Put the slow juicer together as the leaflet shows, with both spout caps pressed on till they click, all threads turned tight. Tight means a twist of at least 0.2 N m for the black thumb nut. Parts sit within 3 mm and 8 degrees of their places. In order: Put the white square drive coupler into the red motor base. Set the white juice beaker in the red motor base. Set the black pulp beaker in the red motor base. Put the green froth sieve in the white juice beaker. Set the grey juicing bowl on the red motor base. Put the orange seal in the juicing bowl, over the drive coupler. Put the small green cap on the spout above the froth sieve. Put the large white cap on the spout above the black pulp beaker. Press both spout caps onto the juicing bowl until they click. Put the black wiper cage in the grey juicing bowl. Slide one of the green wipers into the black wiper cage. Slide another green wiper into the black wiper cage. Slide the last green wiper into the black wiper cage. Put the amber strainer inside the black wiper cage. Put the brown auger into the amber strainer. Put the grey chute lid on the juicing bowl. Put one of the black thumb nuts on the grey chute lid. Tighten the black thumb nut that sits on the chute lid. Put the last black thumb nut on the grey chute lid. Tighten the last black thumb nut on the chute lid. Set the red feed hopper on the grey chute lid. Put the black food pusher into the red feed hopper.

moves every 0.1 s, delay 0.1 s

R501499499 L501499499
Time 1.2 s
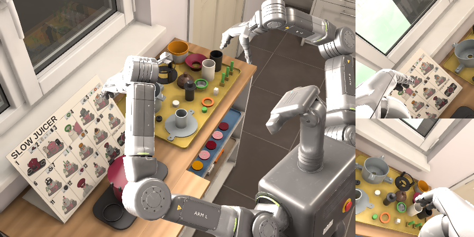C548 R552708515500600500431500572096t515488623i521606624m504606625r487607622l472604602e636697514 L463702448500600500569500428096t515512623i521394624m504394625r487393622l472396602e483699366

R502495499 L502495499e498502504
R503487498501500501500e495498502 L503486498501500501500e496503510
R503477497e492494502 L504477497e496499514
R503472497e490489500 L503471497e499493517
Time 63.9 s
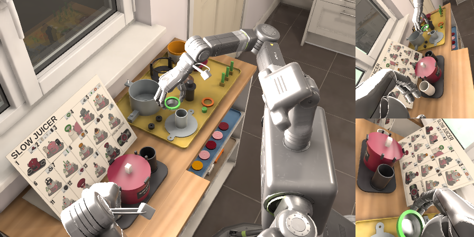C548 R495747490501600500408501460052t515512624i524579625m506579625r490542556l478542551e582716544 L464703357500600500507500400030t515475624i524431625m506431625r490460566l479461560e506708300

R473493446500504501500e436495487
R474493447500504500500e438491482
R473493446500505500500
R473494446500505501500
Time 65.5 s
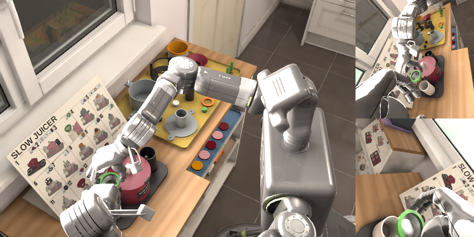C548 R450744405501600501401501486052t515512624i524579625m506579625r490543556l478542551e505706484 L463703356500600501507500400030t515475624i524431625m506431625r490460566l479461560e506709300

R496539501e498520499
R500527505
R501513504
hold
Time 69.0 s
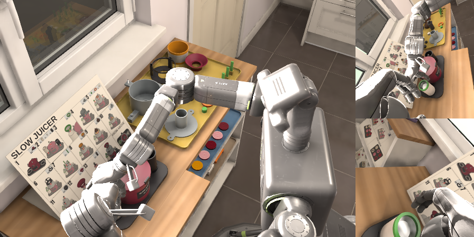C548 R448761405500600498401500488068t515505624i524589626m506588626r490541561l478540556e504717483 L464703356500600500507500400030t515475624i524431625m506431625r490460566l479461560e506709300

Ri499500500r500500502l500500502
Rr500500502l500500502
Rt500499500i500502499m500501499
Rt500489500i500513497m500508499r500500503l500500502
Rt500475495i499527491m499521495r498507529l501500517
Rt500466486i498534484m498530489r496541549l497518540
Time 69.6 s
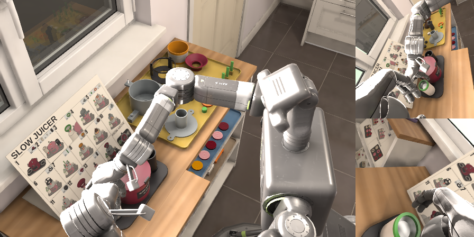C548 R448761405500600498401500488075t515501624i524593624m506591625r490541565l478539559e504717483 L463703356500600500507500400030t515475624i524431625m506431625r490460566l479461560e506709300

Rt501473485i497524487m498528487r492578538l492560539
Rt500484487i498515490r498574513l489580509
Rm499512493r501549491l494561487
Rt500497497i500503498r504519491l499527483
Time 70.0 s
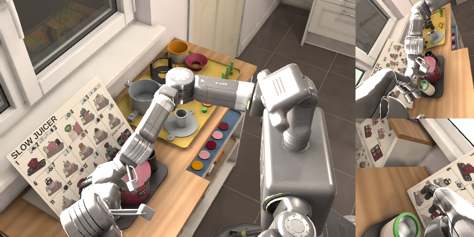C548 R448762405500600498401500488096t516466610i521627609m504624612r484610614l471595604e504717483 L463703356500600500507500400030t515475624i524431625m506431625r490460566l479461560e506709300

Rr503509494l501509491
R502494506500501500500t500501500i500499501m500499501r502501500l501503496
R504486514500503500500t500504503i500497502m500497502
R506479525500504500500t500501501i500498501m500499501e506487519
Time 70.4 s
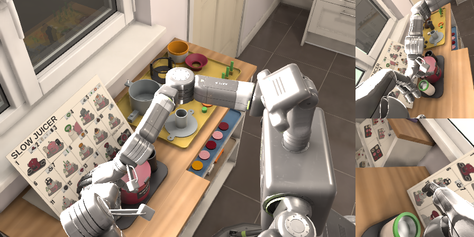C548 R448761406500600498401500488096t515464607i521630607m504630609r488630605l470623586e504717483 L463703356500600501507500400030t515475624i524431625m506431625r490460566l479461560e506709300

R508477535499506500500t500504503i500497502m500498500e509486526
R509480540500509500500t500500499i501500500m500499500e511489529
R509487539500514500500t500500499m500500501l500500501e510493523
R510492541500518499500t500499499i500501500m500501500e510494521
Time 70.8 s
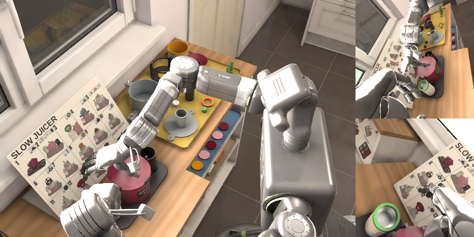C548 R450753418500600498400500497096t515467609i521627609m504627610r487628607l470623585e508712493 L464703356500600501507501400030t515475624i524431625m506431625r490460566l479461560e505709300

R512494547500519499500t500499500e513495525
R514495554501519499500e517497531
R514494557501519500500l500500499e519498531
R514494557501520500500e520498530
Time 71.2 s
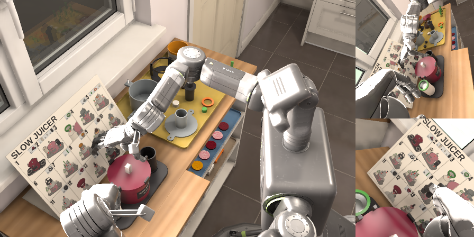C548 R455751437500600498403500522096t515466608i521628609m504628610r487628607l470623586e513710504 L463703356500600501507501400030t515475624i524431625m506431625r490460566l479461560e506709300

R514494557500520499500l500501499e521498528
R514494556500519499500e524498529
R513493556501519499500e525498528
R514494556501519499500e524498524
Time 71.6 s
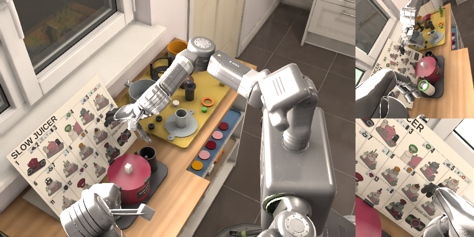C548 R460748459499600498412500548096t515466608i521628609m504628610r487628607l470624585e522709517 L463703356500600501507501400030t515475624i524431625m506431625r490460566l479461560e506709300

R514494557501519499500
R513495553501519500500
R511496549501520500500
R509498543500520500500
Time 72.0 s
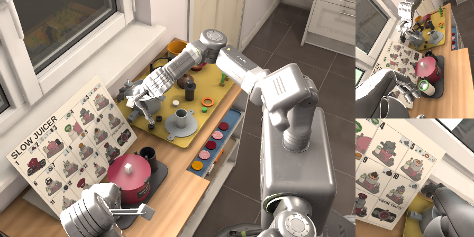C548 R465746482499600499428500570096t515466608i521628609m504628610r487628607l470624585e533709526 L464703356500600500507500400030t515475624i524431625m506431625r490460566l479461560e506709300

R507500539500520499500
R506503539501517499500e513500509
R505505544501513500500
R504509550501509500500
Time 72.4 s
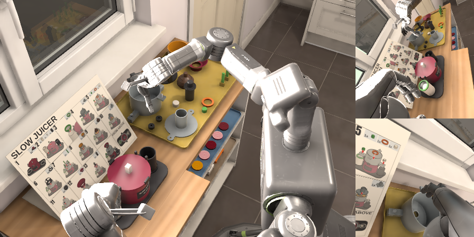C548 R468747499500600499449501586096t515466608i521628609m504628610r487628607l470624585e538710531 L463703356500600500507500400030t515475624i524431625m506431625r490460566l479461560e506709300

R503513553500507500500
R500517552500507500500
R498519548500507500500
R497518539501506500500e510504505
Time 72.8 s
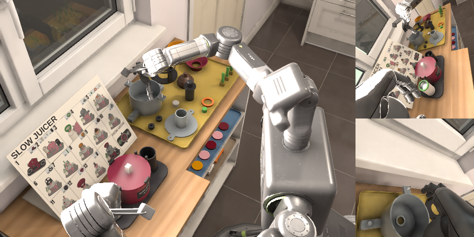C548 R469752520500600499460501592096t515466608i521628609m504628610r487628607l470624585e547713536 L464703357500600500507500400030t515475624i524431625m506431625r490460566l479461560e506709300

R498513528501505501500
R499507516
hold
R501500501
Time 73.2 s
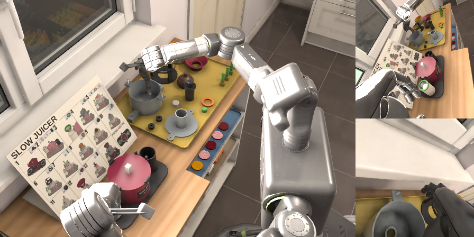C548 R468758532500600499466500594096t515466608i521628609m504628610r487628607l470624585e550715538 L463703357500600500507500400030t515475624i524431625m506431625r490460566l479461560e505709300

hold
hold
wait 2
R500498498
hold
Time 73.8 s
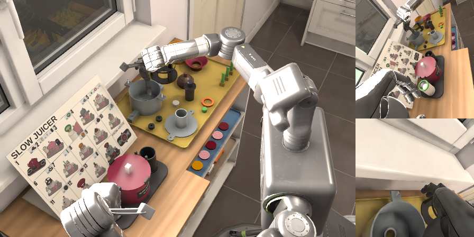C548 R468759533500600500466500594096t515466608i521628609m504628610r487628607l470624585e551715538 L464703357500600500507500400030t515475624i524431625m506431625r490460566l479461560e505709300

hold
hold
R502509499
R502519499500500499500
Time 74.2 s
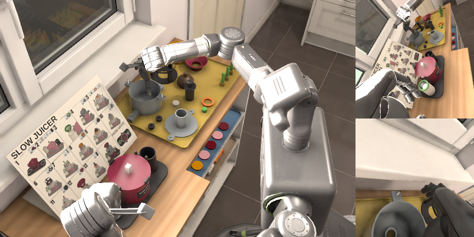C548 R467759532500600500466500594096t515466608i521628609m504628610r487628607l470624585e550715538 L464703357500600500507500400030t515475624i524431625m506431625r490460566l479461560e505709300

R502524500
R500523500
R501520500
R501516499
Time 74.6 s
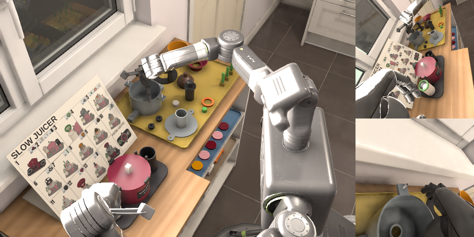C548 R468768532501600500466501594096t515466608i521628609m504628610r487628607l470624585e550718538 L463703357500600500507500400030t515475624i524431625m506431625r490460566l479461560e505709300

R501509499
R501503499
hold
hold
R501499500
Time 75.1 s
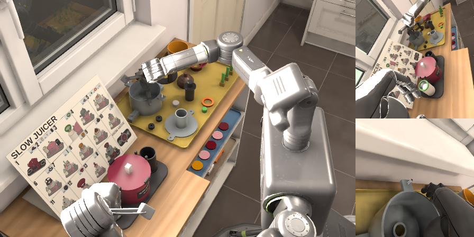C548 R468772532501600500466500594096t515466608i521628609m504628610r487628607l470624585e550720537 L464703357500600500507500400030t515475624i524431625m506431625r490460566l479461560e505709300

hold
hold
R501499500
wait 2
Rt500505504i500494504m500495504r500495504l501496505
Ri500494504
Rt500504504i500495504m500495504r500495504l501496505
Rt500498499i500496503m500495504r500495504l501495504
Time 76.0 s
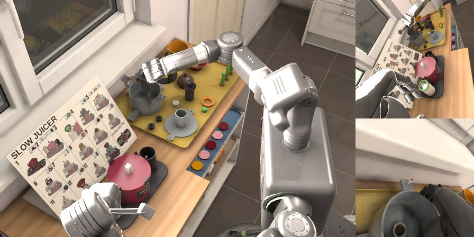C548 R468772532501600500466500594096t515469611i521623613m504624614r488624610l471620589e550720538 L464703357500600500507500400030t515475624i524431625m506431625r490460566l479461560e506709300

Rt500498498i500496503m500495504r500496504l501495505
Ri500501500m500495504r500495504l500495505
R501499500m500495504r500494504l500495504
Rt500501500i500499500m500499500l500498501
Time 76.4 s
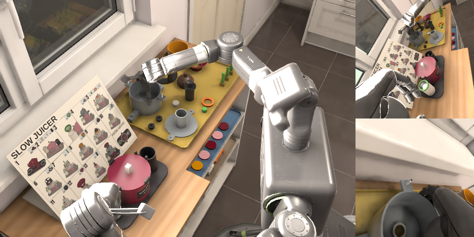C548 R468772532501600500467500594096t515467609i521621614m504619618r488618615l472613596e550720538 L463703357500600500507500400030t515475624i524431625m506431625r490460566l479461560e505709300

Rt500508506i500493503m500497500
Rt500517510i500489505m500494500l500501499
Rt500522511i500487506m500491502
Ri500487505m500491502
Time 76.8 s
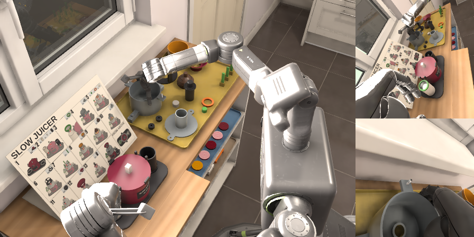C548 R468772532501600500466500594096t516473615i521619615m504618618r488615617l472611597e550720538 L464703357500600500507500400030t515475624i524431625m506431625r490460566l479461560e505709300

Rt500521508i499482507m500486504r500493502l500497503
Rt499520507
Rt499519506
R501498499t498518506m501486504r501495502
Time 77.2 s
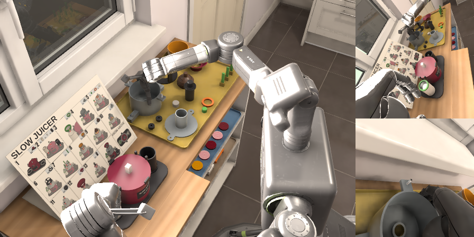C548 R468772532501600500466501594096t517475616i521619616m503617619r487614617l472609599e550720538 L464703356500600500507500400030t515475624i524431625m506431625r490460566l479461560e505709300

R503491495
R506481490t496516506i500481508m501485504
R512469481t494515505r501494502
R517461472e502486501
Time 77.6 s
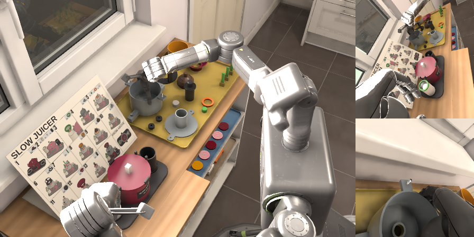C548 R469768530501600500466501594096t517476617i521619616m504617620r487614618l472608600e551719538 L463703357500600500507500400030t515475624i524431625m506431625r490460566l479461560e505709300

R518460465e496486498
R516461461t495514505r501493502e490487495
R512464456e483484491
R506468453e476478486
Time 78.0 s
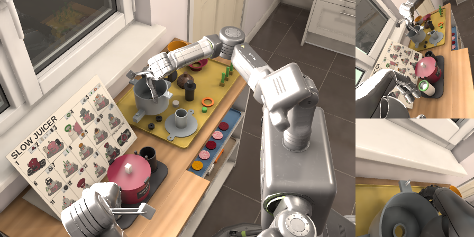C548 R476753516500600500467500594096t516475617i522619617m504617620r487613618l472608600e550714537 L464703357500600500507500400030t515475624i524431625m506431625r490460566l479461560e506709300

R499474448t495513504i499481506m501485503e470470480
R494479446e468463474 Le499502501
R492481445e468459468 Le499500501
R491482446e471457464
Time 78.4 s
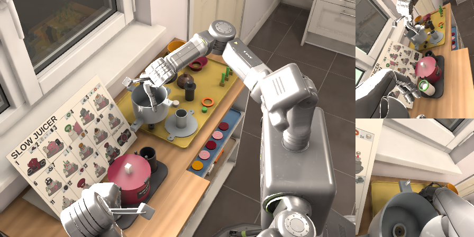C548 R475744495500600500467500594096t515475617i522618617m504617620r487613618l472608600e539703530 L463703357500600500507500400030t515475624i524431625m506431625r490460566l479461560e505709300

R491484447e474458460
R490483447e478455455
R490483447t496513504i498481507r501492503e481457450
R491482447e484459445
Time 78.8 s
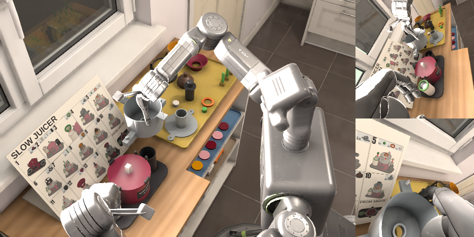C548 R470738473501600500467500594096t515475617i522618617m504617620r487613618l472608600e528686514 L463703356500600500507500400030t515475624i524431625m506431625r490460566l479461560e505709300

R491483448500501500500e488465445
R491483448i499480507m501484504r502491503e488475447
R491486448e485489450
R490489447e484498452
